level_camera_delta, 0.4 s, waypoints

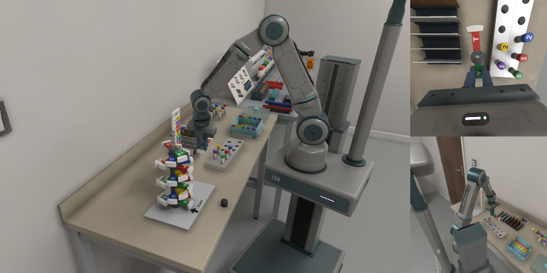R 1 615 1097, 5 98 17, 96 0 -29, 14. Base. Camera 1491, 1 46 89, 100 -2 0

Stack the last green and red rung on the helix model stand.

R536373440500448500486 B500500500
